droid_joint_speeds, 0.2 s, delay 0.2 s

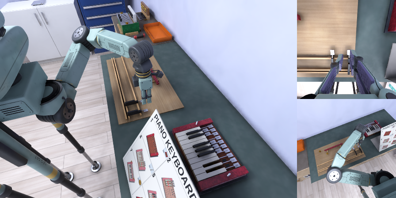R joints -65 111 71 120 62 94 -60, 605 -7 102, 1 0 -100, 0 -100 0, 19. Torso joints 590. Base. Camera 497 -503 641, 16 66 -73, 96 -28 -4

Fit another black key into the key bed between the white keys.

[-0.43, -0.15, -0.15, 0.32, -0.02, 0.05, 0.10, 0.84, 0.000, 0.000, 0.000, 0.00]
